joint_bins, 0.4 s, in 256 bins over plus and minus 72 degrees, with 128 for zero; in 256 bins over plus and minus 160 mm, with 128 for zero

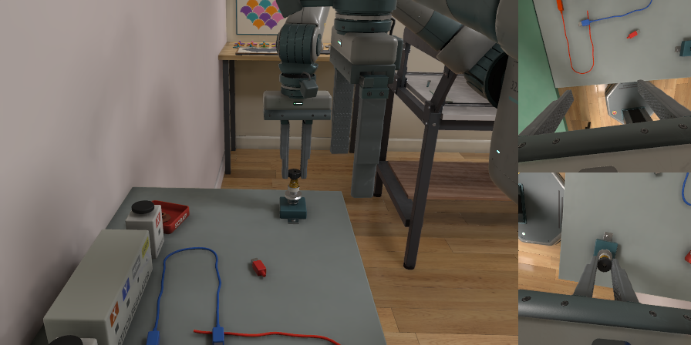R joints 129 23 -129 114 -62 59 162, 527 -112 96, 0 0 -100, 100 -1 0, 27. L joints 118 46 -89 113 -63 101 -109, 495 223 253, 0 0 -100, 0 -100 0, 128. Torso joints 566. Camera 631 774 483, -3 -91 -40, -100 3 1

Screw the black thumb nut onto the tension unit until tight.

119 134 142 128 119 140 50 83 128 128 128 128 128 128 128 255 128
